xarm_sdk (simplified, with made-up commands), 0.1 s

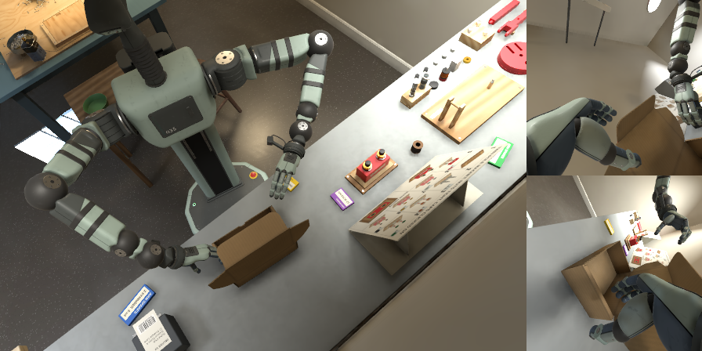R 531 -108 120, 32 5 -95, -11 99 1, 60, tips 12 3 104, 18 76 105, 3 76 105, -11 77 102. L 473 168 245, 51 -65 -57, -51 31 -81, 67, tips 13 1 105, 18 -79 105, 3 -79 106, -11 -80 102. Base. Camera 903 73 1170, -47 8 -88, 43 89 -15
right.set_servo_cartesian([531.0, -108.3, 120.3, 179.2, 18.8, -174.2])
right.set_gripper_position(638)
right.move_thumb(12.5, 3.1, 104.3)
right.move_index(18.0, 76.2, 105.2)
right.move_middle(3.1, 76.1, 105.2)
right.move_ring(-10.8, 76.8, 101.9)
left.set_servo_cartesian([473.2, 167.7, 244.7, -125.2, -10.1, -134.9])
left.set_gripper_position(711)
left.move_thumb(12.5, 0.9, 104.7)
left.move_index(17.8, -79.4, 105.3)
left.move_middle(2.9, -78.9, 105.6)
left.move_ring(-10.6, -79.5, 102.1)
base.move(0.0, 0.0, 0.0)

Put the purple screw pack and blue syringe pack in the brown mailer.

right.set_servo_cartesian([522.3, -170.8, 127.0, 178.2, 10.3, -178.5])
right.set_gripper_position(712)
right.move_thumb(12.4, -0.7, 104.2)
right.move_index(18.0, 79.6, 105.1)
right.move_middle(3.1, 79.4, 105.1)
right.move_ring(-10.8, 80.3, 101.8)
left.set_servo_cartesian([479.9, 225.3, 221.4, -137.6, -2.5, -142.6])
left.set_gripper_position(720)
left.move_thumb(12.5, 1.4, 104.7)
left.move_index(17.8, -79.8, 105.2)
left.move_middle(3.0, -79.4, 105.6)
left.move_ring(-10.5, -79.9, 102.1)
